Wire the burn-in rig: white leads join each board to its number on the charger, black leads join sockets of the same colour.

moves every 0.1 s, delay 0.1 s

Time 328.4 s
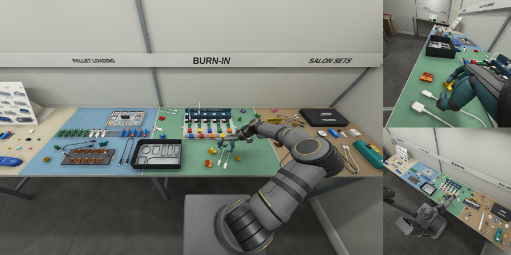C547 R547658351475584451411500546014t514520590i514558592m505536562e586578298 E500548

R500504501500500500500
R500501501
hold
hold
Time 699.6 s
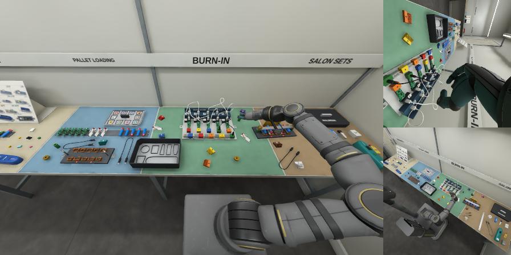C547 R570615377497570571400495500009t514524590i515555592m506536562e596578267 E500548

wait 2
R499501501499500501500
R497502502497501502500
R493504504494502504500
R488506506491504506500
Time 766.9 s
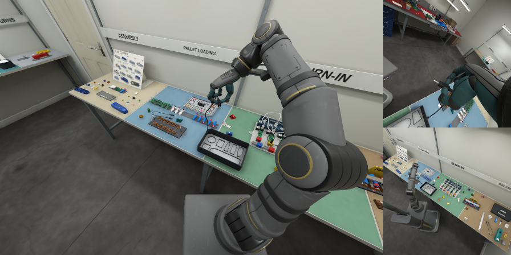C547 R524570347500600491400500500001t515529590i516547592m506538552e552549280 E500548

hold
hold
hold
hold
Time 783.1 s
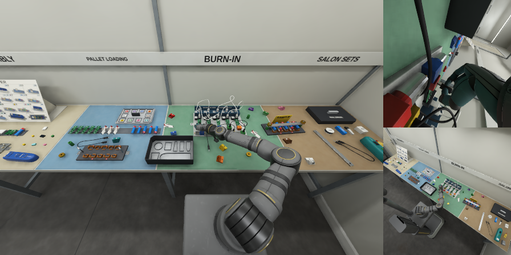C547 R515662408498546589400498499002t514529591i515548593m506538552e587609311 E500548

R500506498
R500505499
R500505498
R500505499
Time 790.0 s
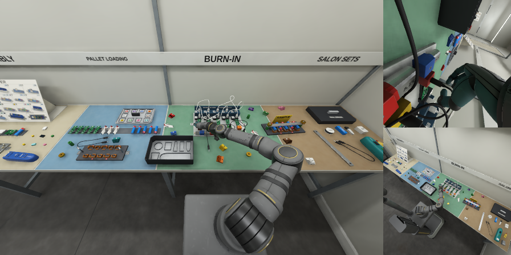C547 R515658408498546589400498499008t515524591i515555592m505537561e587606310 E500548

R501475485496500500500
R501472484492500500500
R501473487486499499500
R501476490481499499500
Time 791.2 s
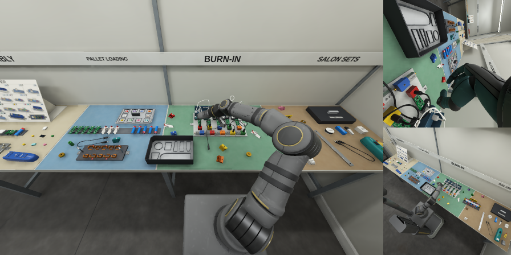C547 R516637395498586551400498498010t514523590i514555591m505536562e570569305 E500548

R510500485477500499500
R510503485478499499500
R511506486478499499500
R510508487478499499500
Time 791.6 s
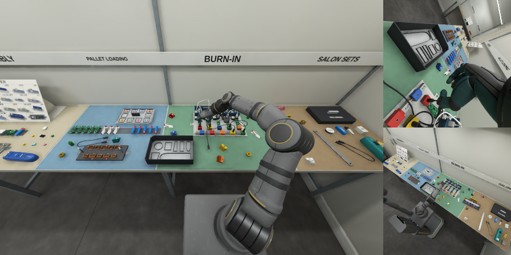C547 R520636389499597525400499498010t514523590i514555591m505536562e566569308 E500548

R510509487478500499500
R510511488478499499500
R510512488478499499500
R509513489477499499500
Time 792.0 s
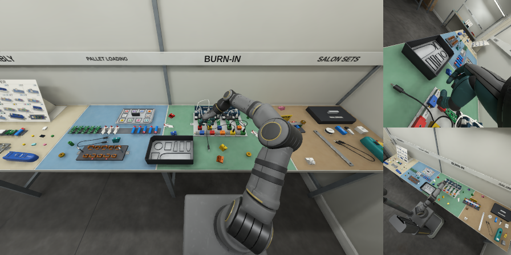C547 R523640383500600498400500498010t514523590i514555591m505536562e564574313 E500548

R508515490477500499500
R507517491478500499500
R506518493478499499500
R505520495479499499500
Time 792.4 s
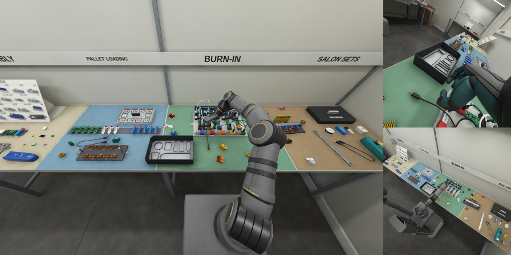C547 R526645378501596471400500497010t514523590i514555591m505536562e562584320 E500548

R503526497484499499500
R502531498491500499500
R501529499
R500522500
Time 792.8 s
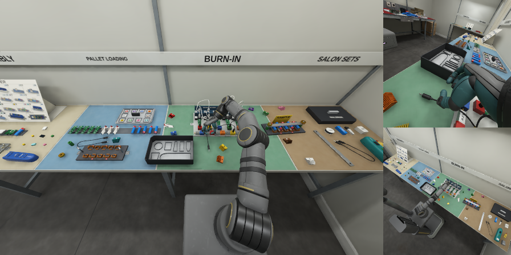C547 R528653376502588452400500496010t514523590i514555591m505536562e558597326 E500548

R500512500
R500506500
R501501500
hold
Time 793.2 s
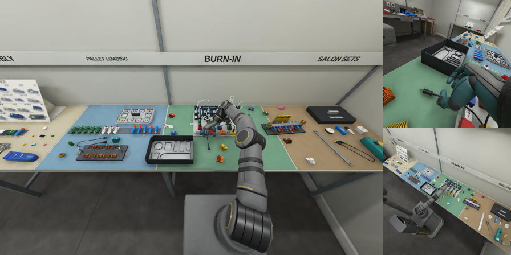C547 R528659376502587451400500496010t514523590i514555591m505536562e557600327 E500548

hold
R501506494504499501500
R501513488507498501500
R501520481510498501500
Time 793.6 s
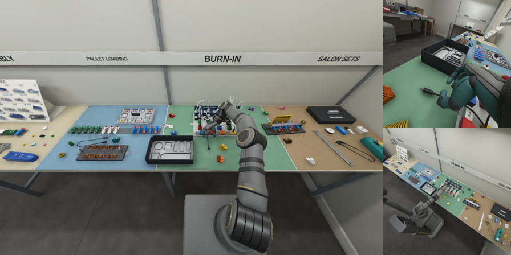C547 R528660375502588453400500496010t514523590i514555591m505536562e558599327 E500548

R501525479510498501500
R501526481
R501524487504499500500
R500518493
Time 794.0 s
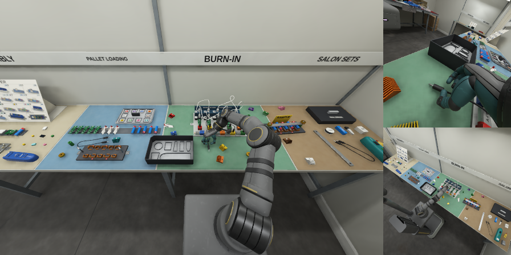C547 R528669369502593462400500494010t514523590i514555591m505536562e565592323 E500548

R500513497
hold
hold
hold
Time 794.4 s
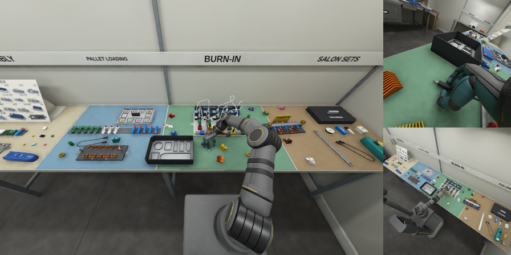C547 R528674368502593463400500493010t514523590i514555591m505536562e566593322 E500548

hold
R501501498t500505500i500495500
R501502497
hold
R500501499i500495500
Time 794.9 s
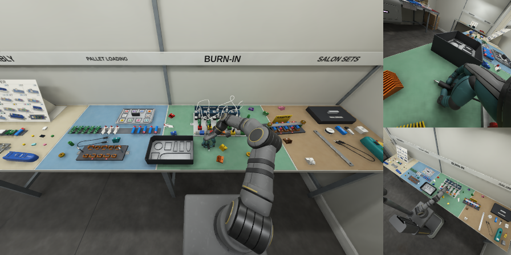C547 R528674367502593463400500493005t514527590i515552592m505536562e566593322 E500548

hold
Rt500499499i500498499
Rt501505497i502494496m500500498
Rt501511493i502489492m500500497
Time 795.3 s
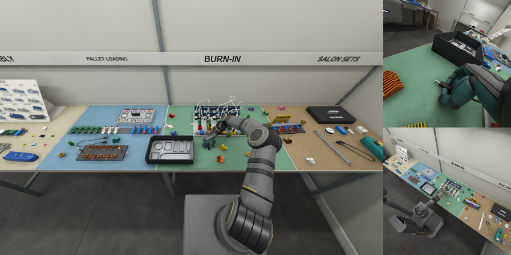C547 R528674367502593463400500493003t514527591i515549592m505536562e566593322 E500548

Rt501513493i502488493
R500498500t502514493i502488494m500500497
R500490500
R500480500501501500500m500500497
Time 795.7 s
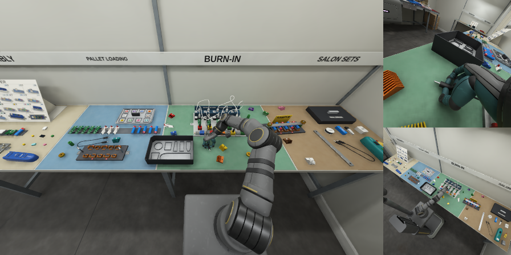C547 R528674367502593463400500493000t514529589i517547590m505536559e566593322 E500548

R501468499508501501500
R501460498514501501500
R501456498519501501500i503488493m500500498
R501456500520501501500
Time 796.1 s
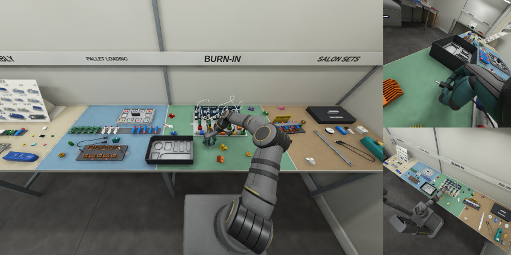C547 R528665367501596471400500494000t514529589i515547591m505536556e568584318 E500548

R502458505521501501500
R504461512521501501500m500501498
R506466520521502501500
R508472527521502501500
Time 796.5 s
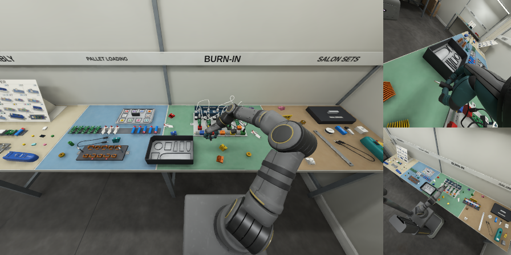C547 R529650369501600496400500496000t514529589i515547591m505537554e570570306 E500548

R509480533521502501500
R510486536521501500500
R510492538521501500500
R510497538521501501500
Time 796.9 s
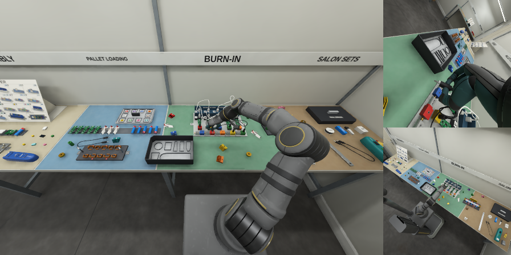C547 R532642381500598522400500498001t514529589i515547591m505538553e571568303 E500548

R510506537521502501500
R510515534520502501500
R507527527514501500500
R505536520508501500500
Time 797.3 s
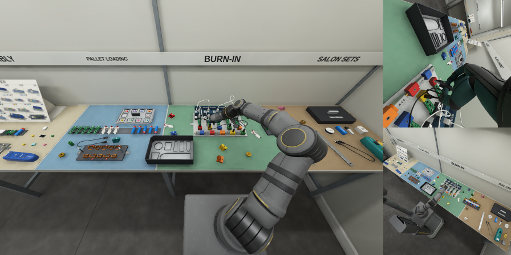C547 R535643395500589546400500500001t514529589i515547591m505538553e575573304 E500548

R503536512
R502530506
R501520502
R500514500
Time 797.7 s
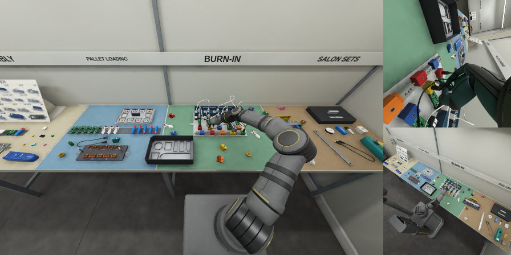C547 R536655401500586552400500500001t514529589i515547591m505538553e578581309 E500548

hold
R500503500
R500501500
hold
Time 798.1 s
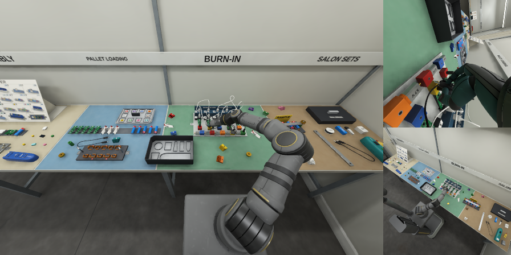C547 R536658401500585552400500501001t514529589i516547591m505538553e579583310 E500548

hold
hold
R500500498505496502500
R500500496511493504500
R500500495516491505500
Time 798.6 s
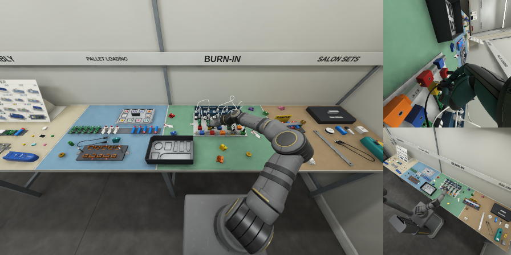C547 R536659401499585553400499499001t514529589i516547591m505538553e579584310 E500548

R500499495517491505500
R500500495517491505500
R500500495516491506500
R501500495517491506500
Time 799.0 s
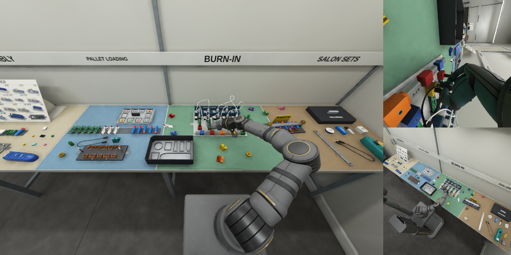C547 R536658399488573568401495488001t514529589i516547591m505538553e589592305 E500548

R501500494517491506500
R501501495517491506500e516542486
R501501495516491505500e513542486
R501502497511494503500t504513494
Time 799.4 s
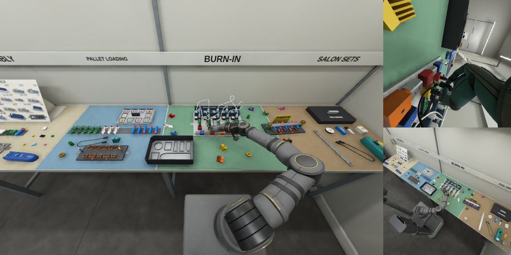C547 R536658398475556579403492475001t514529589i516547591m505538553e596605299 E500548

R501503498
R500502500
hold
hold
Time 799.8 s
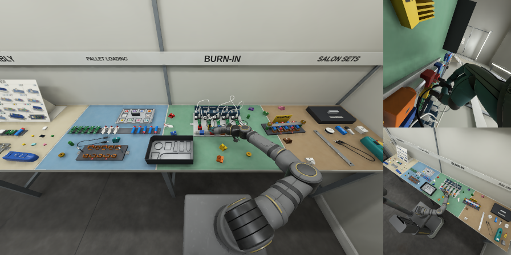C547 R536658397469547583405492469001t516529590i515547591m505538553e598613297 E500548

hold
R500500500
hold
R499501500
hold
